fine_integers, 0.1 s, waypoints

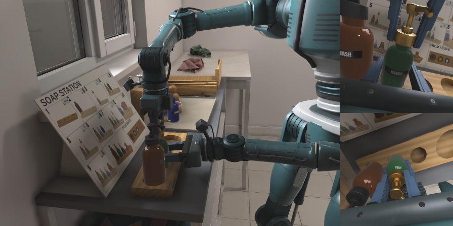R 523 -101 966, 0 0 -100, -60 -80 0, 31. L 521 -99 906, 86 -50 -12, -50 -86 1, 52. Base. Camera 749 650 1315, -31 -88 -35, -94 35 -5
52282,-10067,96593,-29800,9849,2,3123,52056,-9916,90593,20444,-5467,18131,5241,0,0,0

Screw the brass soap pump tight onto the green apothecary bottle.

52242,-10175,96651,-28424,13375,-43,39,52085,-9879,90566,20515,-5416,18106,4288,23,16,7
